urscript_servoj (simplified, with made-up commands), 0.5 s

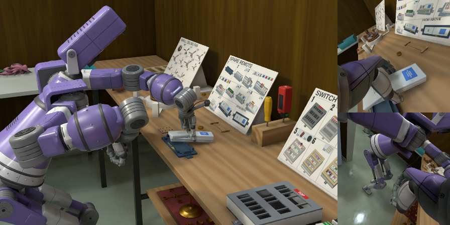R joints 128 125 -76 115 134 -114 -96, 168 -439 138, 0 0 -100, -17 99 0, 0, tips 18 41 104, 21 51 106, 7 44 63, -10 43 56. L joints 128 -15 -101 55 72 -107 146, 575 -90 34, 13 -6 -99, -25 -97 2, 69, tips 15 -5 125, 24 -89 125, 7 -88 126, -10 -40 66. Torso joints 289. Base. Camera -75 -1527 696, 34 88 -34, 93 -37 -3
right: servoj([2.2282, 2.1868, -1.3327, 2.0070, 2.3342, -1.9830, -1.6812])
right: rq_move(255)
right: set_thumb([0.018, 0.041, 0.104])
right: set_index([0.021, 0.051, 0.106])
right: set_middle([0.007, 0.044, 0.063])
right: set_ring([-0.010, 0.043, 0.056])
left: servoj([2.2274, -0.2705, -1.7636, 0.9610, 1.2592, -1.8721, 2.5400])
left: rq_move(72)
left: set_thumb([0.015, -0.005, 0.125])
left: set_index([0.024, -0.089, 0.125])
left: set_middle([0.007, -0.088, 0.126])
left: set_ring([-0.010, -0.040, 0.066])
set_torso([0.289])
set_base([0.000, 0.000, 0.0000])

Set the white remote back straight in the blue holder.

right: servoj([2.2281, 2.1867, -1.3308, 2.0066, 2.3353, -1.9841, -1.6805])
right: set_thumb([0.018, 0.044, 0.102])
right: set_index([0.021, 0.048, 0.104])
right: set_middle([0.006, 0.044, 0.067])
right: set_ring([-0.010, 0.042, 0.059])
left: servoj([2.2251, -0.2688, -1.7586, 0.9625, 1.2534, -1.8767, 2.5397])
left: rq_move(94)
left: set_thumb([0.015, -0.008, 0.125])
left: set_index([0.024, -0.082, 0.125])
left: set_middle([0.007, -0.083, 0.126])
set_base([0.000, 0.000, -0.0002])
